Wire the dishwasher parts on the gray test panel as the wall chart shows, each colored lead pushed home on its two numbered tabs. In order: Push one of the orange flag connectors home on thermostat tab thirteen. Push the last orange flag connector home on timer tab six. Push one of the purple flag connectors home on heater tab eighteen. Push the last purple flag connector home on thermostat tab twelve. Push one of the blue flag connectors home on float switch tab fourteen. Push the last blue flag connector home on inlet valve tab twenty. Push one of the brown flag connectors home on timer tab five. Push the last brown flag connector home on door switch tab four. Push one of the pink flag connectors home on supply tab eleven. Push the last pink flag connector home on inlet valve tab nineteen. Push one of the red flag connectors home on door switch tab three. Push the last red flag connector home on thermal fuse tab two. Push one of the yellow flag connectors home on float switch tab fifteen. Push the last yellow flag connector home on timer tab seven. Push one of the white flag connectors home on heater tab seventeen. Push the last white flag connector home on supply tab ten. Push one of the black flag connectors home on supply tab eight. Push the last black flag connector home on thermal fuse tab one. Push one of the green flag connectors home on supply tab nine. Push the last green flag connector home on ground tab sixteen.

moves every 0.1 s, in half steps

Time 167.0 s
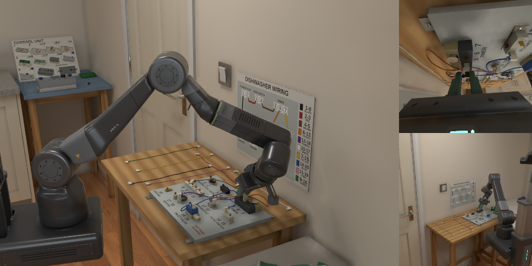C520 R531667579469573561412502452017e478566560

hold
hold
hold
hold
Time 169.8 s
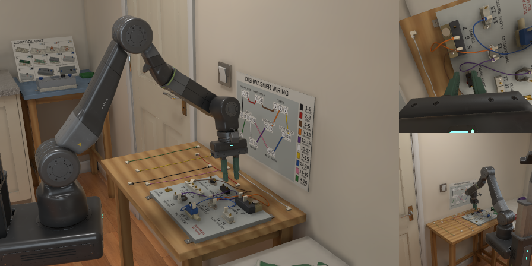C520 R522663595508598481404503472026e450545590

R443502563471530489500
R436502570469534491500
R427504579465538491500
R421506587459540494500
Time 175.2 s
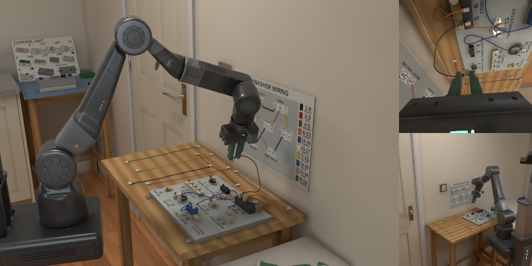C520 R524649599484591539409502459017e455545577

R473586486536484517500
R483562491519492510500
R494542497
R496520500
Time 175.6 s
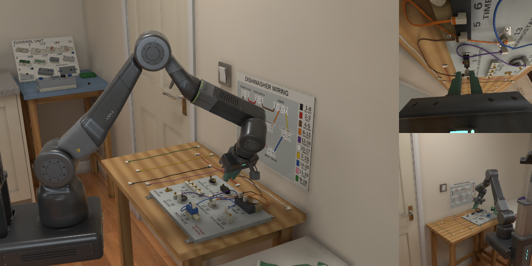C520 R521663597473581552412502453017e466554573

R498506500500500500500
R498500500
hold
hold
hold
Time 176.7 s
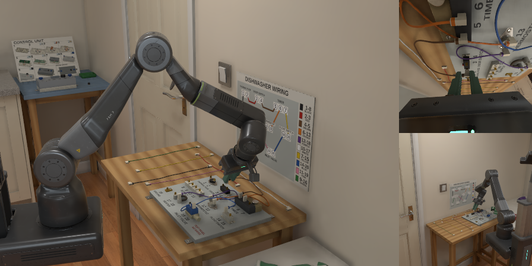C520 R521665598473581552412501453017e467554573

R500512500
R498514500
R498512500
R498512500
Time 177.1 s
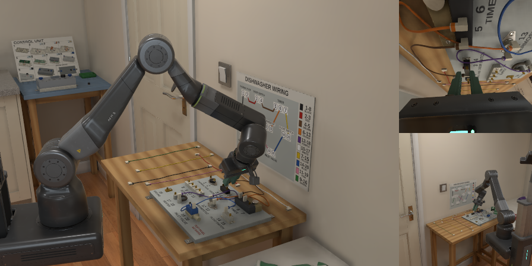C520 R521667598473581552412501453017e468556573

R498512500
hold
hold
R498504500
R498500500500500498510
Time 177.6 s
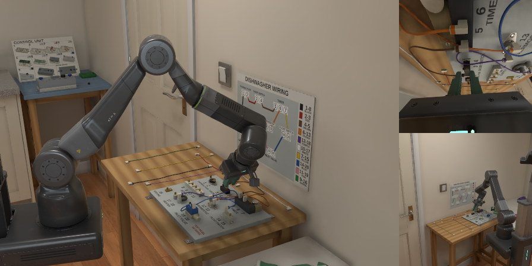C520 R521668598473581553412501453017e469556573

R498500500500500498509
hold
hold
hold
hold
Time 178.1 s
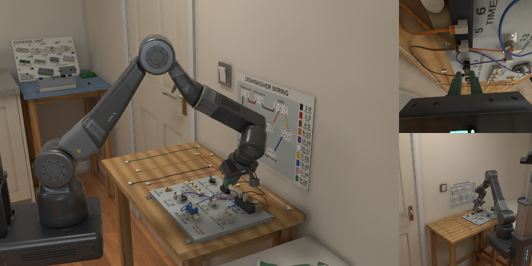C520 R521668598473581553412502453017e469556573

hold
hold
R498496500498500498500
R498494500485500493500
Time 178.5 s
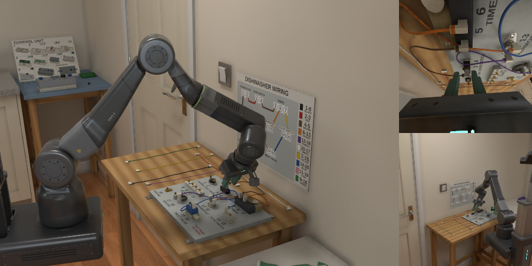C520 R521668598474581552412502453026e468556573

R498490500473500486500
R498488502464500481500
R498488502460500479500
R505494506456500478500
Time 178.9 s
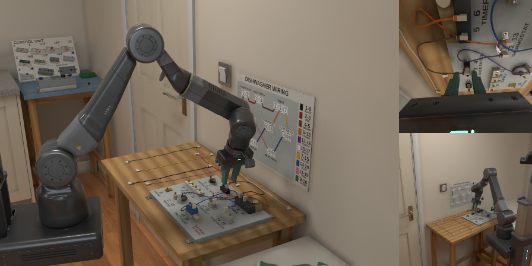C520 R521666598487595527412501452026e460549580

R511500509454502478500
R513502509460502479500
R509502507471500485500
R504504502483500491500
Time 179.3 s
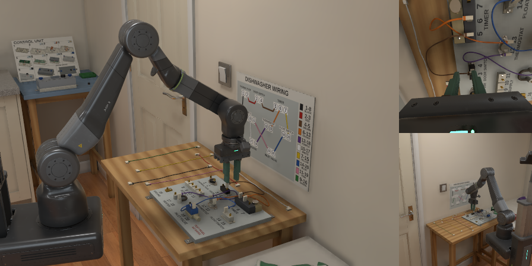C520 R524667600499600503412500453026e455547589

R500510500
R498514498
R498514498
R498520500
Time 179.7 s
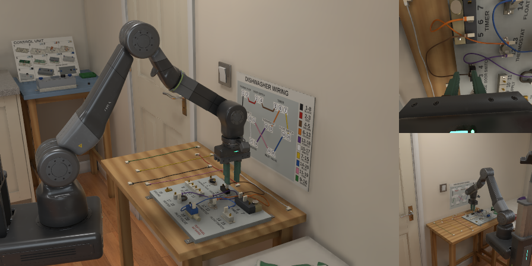C520 R524668600500600500412500453026e455548590

R498522500
R496520500
hold
hold
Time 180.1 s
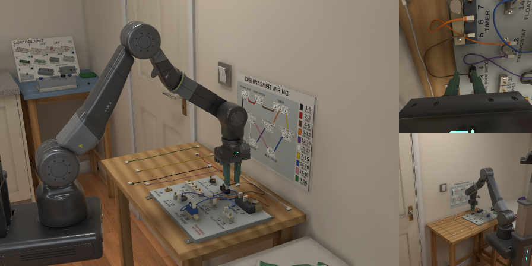C520 R524669600500600499412500453026e456549590

R496494500
R488474503504502502500
R459466512514502505500
R423472519523502510500
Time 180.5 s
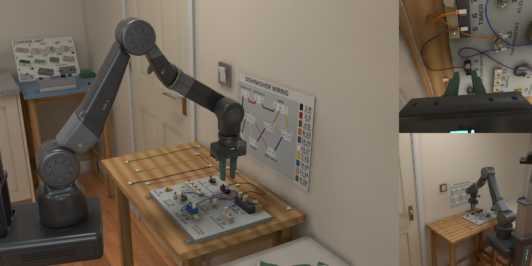C520 R518664602497600506411500454026e452546589

R396486525531502515500
R382496531536502519500
R376498531538504519500
R374498533538504519500
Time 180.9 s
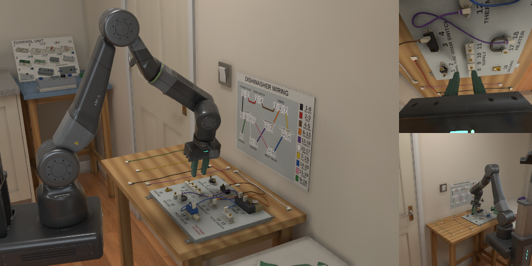C520 R493664608485594531410501456026e442538583

R374504533540502519500
R376510531540502521500
R378516531538502521500
R384522532536502517500
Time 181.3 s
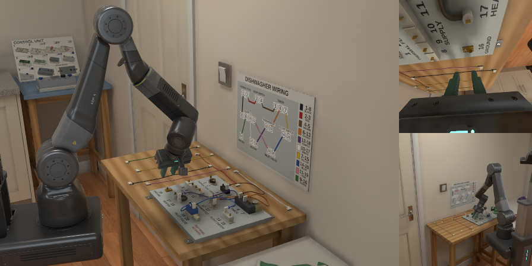C520 R470666614475581553409500458026e439536580

R402528529531502513500
R426534527523502512500
R456536522513502507500
R479532516
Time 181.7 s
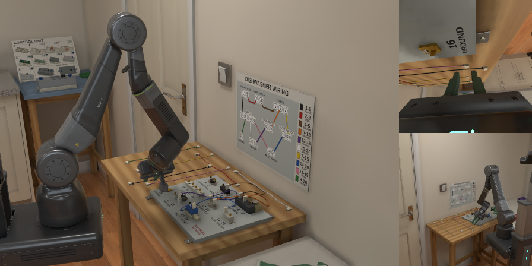C520 R453674620471569567409500459026e448541582

R493518507
R496506502
hold
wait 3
R500500498
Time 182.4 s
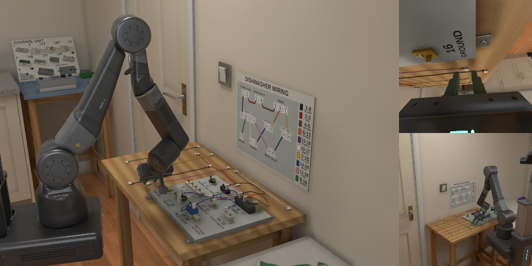C520 R453676621470568567409500459026e450543583

hold
hold
hold
R497506506502498500500
R495512512502496500500
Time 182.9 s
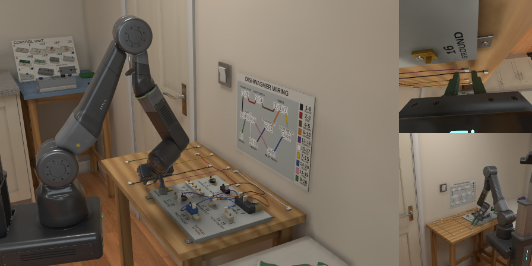C520 R453677622470568567409500458026e451544584

R493514513
R493510511
R495506508
R496504504
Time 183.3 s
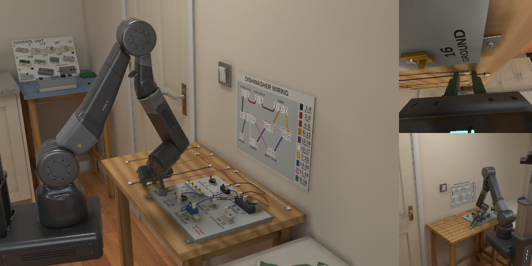C520 R452679624469568567409500458026e453546586

hold
hold
R500500500500500500474
hold
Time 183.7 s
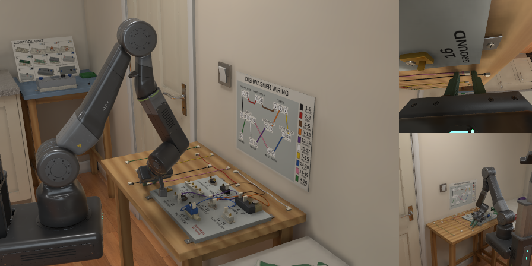C520 R452679624469568567409500458026e454546587

hold
hold
hold
hold
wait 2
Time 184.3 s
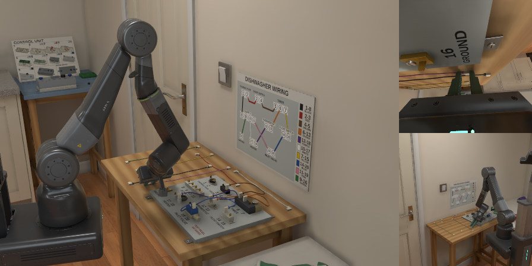C520 R452679624469568567409500458017e454546587

R502476500
R508452503498500500500
R515434507494498497500
R523424510485496493500
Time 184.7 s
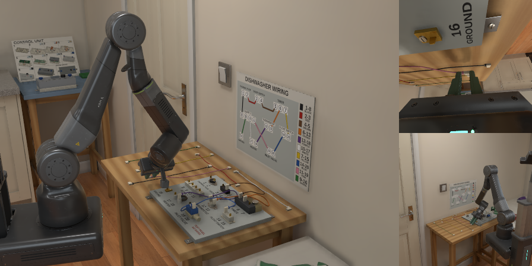C520 R453673624469569566409500458017e444539585

R531420513475492488500
R537418515468490483500
R542414516462490479500
R546408518458490476500
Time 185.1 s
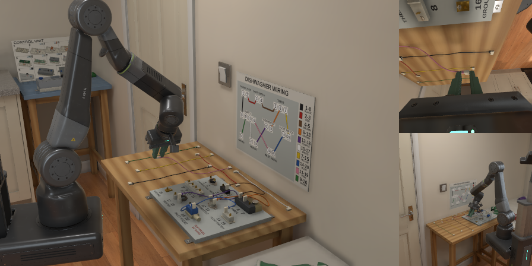C520 R462652628475586545413500451017e420530582

R552400519455488472500
R556394521453486470500
R558392521451486468500
R558392519451486466500
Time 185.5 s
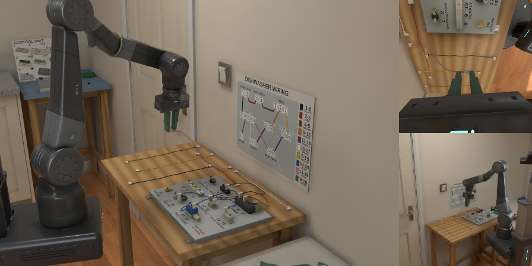C520 R474629632493599510418500443017e410527581

R549392514451486464500
R534394503450484462500
R494412478454482462500
R456436456463480465500
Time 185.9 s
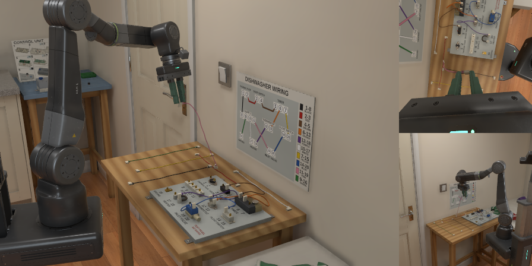C520 R480607633522595476426501433017e405527583

R431466442474482476500
R424492440483488487500
R437504451489492493500
R455504464494494497500
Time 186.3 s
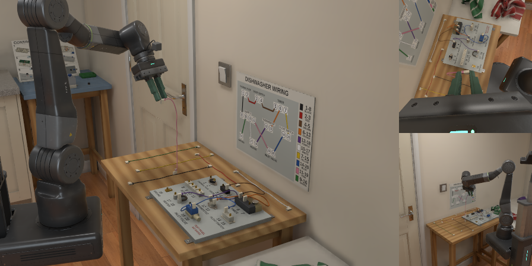C520 R465603622538586467433501426017e395525569

R474504480
R491502493498500500500
hold
hold
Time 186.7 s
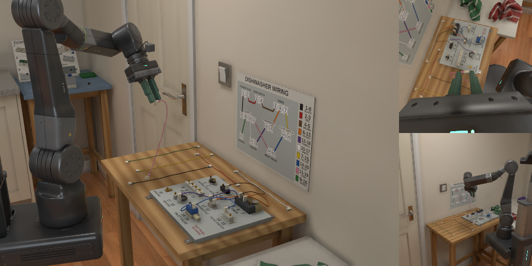C520 R462603619539586466434500425017e393525566

hold
hold
hold
hold
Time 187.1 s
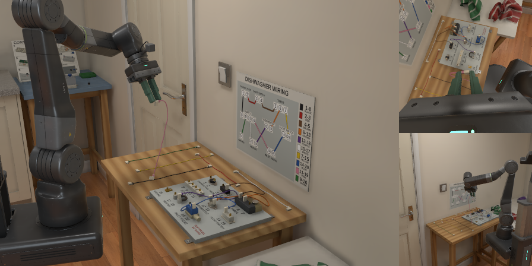C520 R462603619539586466434500425017e394525566

hold
hold
hold
hold
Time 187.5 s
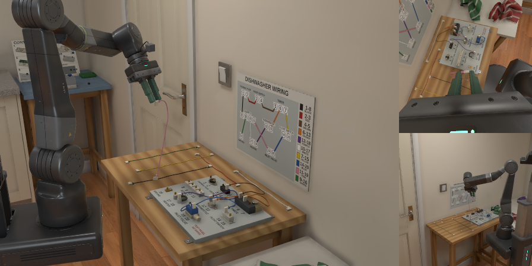C520 R462603619539586466434500425017e394525566

hold
hold
hold
hold
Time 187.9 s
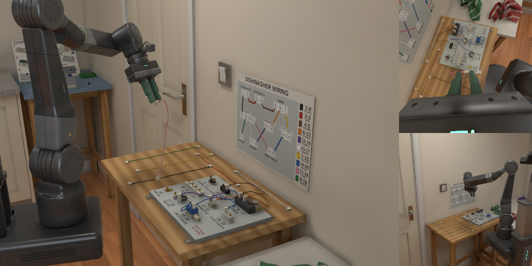C520 R462603619539586466434500425017e394525566

hold
hold
hold
hold
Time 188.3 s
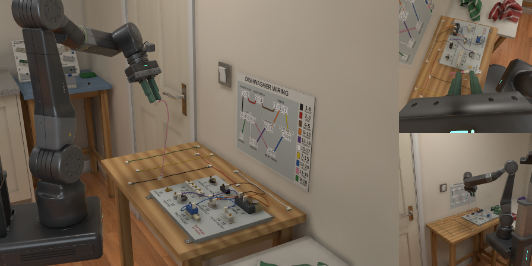C520 R462603619539586466434500425017e394525566

hold
hold
hold
hold
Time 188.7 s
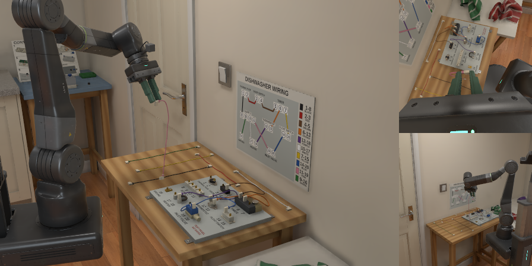C520 R462603619539586466434500425017e394525566

R500504498
R500522498
R505540493
R526550478500502500500
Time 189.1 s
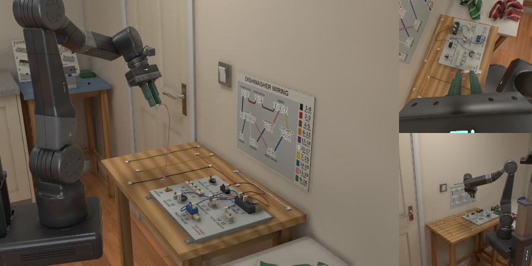C520 R462606619539586466434500425017e394525567

R546554458500504498500
R563558440500506496500
R574560429498506496500
R580562427495508494500
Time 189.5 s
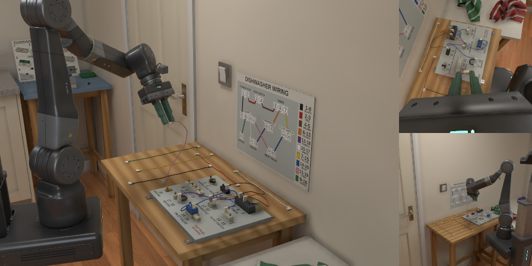C520 R475620607538585463431500428017e398525572

R580564429493512493500
R578566431491516493500
R574570431491518491500
R562574426489520489500
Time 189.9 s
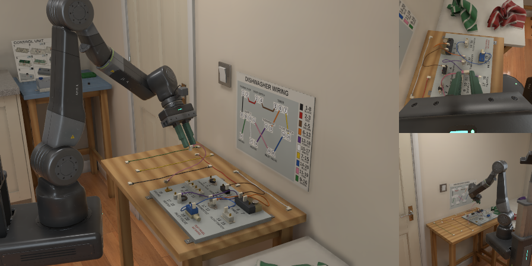C520 R490633594537581456424499435017e412528582

R539576418489522491500
R502572413489520491500
R468564414489518493500
R460560431493514495500
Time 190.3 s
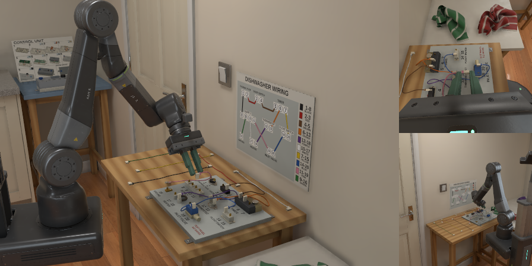C520 R496649577535575444415500447017e427533587

R468560455496508496500
R482550478
R493536493500502500500
R498520498
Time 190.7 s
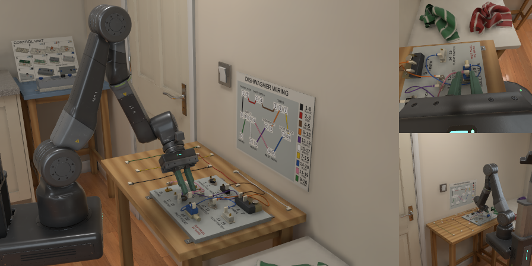C520 R490661568533573440412500452017e436537590

hold
hold
hold
hold
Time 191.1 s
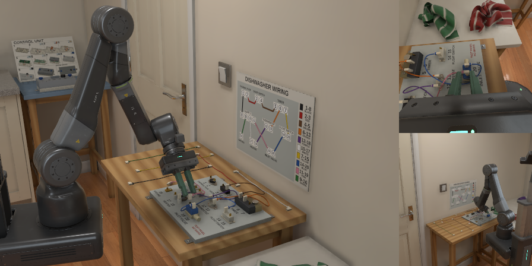C520 R490663568533573440412500452017e436537591

R498476504
R497450510500502500500
R493436517504514502500
R492434523508530503500
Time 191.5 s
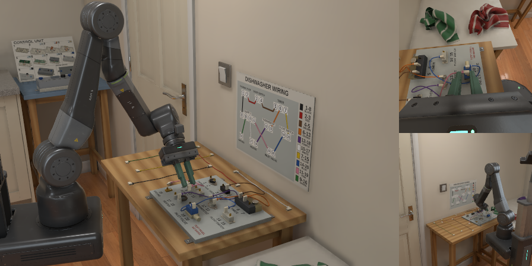C520 R490656570532573440411500454017e428533588

R493436531512548505500
R491442537519562506500
R492448541522568504500
R493448539522570502500
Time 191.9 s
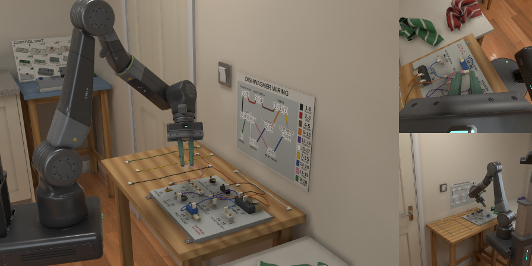C520 R488641578503582443400501497017e424531586

R493448537522570500500
R493448537520568496500
R491448537519568492500
R491448537519568490500
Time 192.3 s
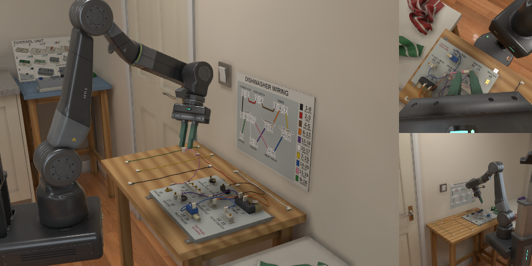C520 R487631586482589459409500540017e423531583

R491448537517570486500
R493448537517570484500
R493448537515568485500
R493448537513568483500
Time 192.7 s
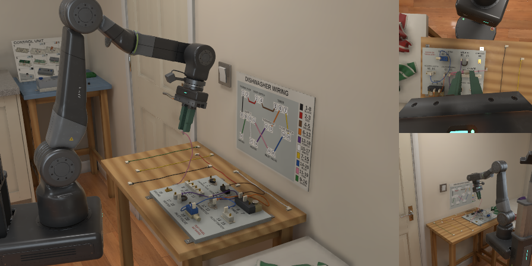C520 R486620594477596483441500581017e417528578

R494452541508568481500
R496454545506568481500
R500458548503568484500
R502464550501568486500
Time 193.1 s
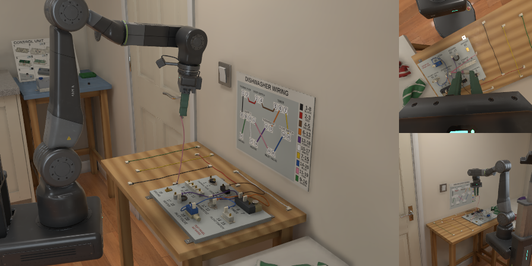C520 R485609605487599499495500600017e409526574

R507472554499566488500
R509476557499566490500
R516484563499566492500
R520488566499566494500
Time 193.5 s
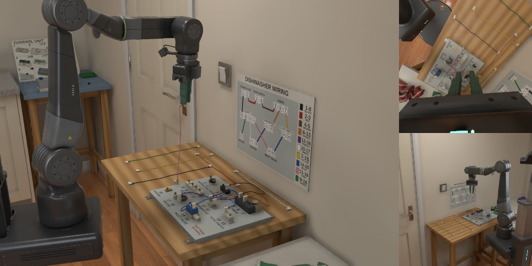C520 R487603617495600502544500590017e408527576

R522494572500568498500
R525500576500568500500
R524502572500562500500
R524502564502556500500
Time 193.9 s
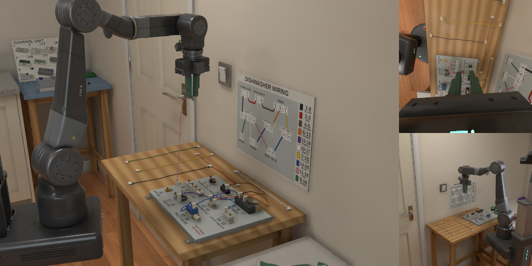C520 R492603634497600503581501558017e416529585

R517500551502546500500
R511500535502534500500
R506498518502518500500
hold
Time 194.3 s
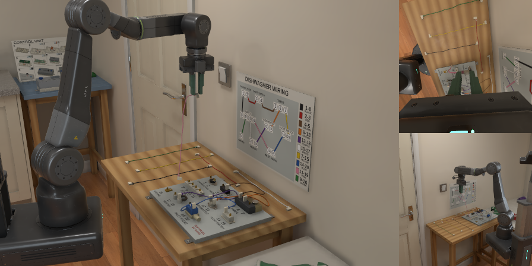C520 R495603642498600505594500535017e420531590

hold
hold
hold
hold
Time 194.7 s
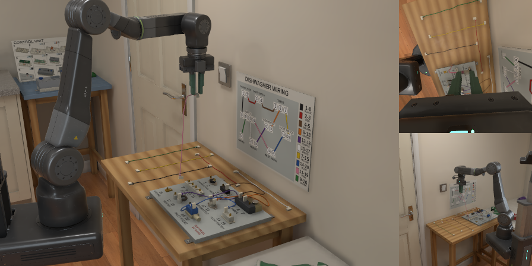C520 R495603642498600505594500535017e420531590

hold
hold
hold
hold
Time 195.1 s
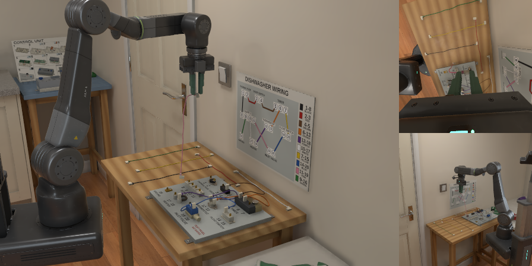C520 R495603642498600505594500535017e420531590

hold
hold
hold
hold
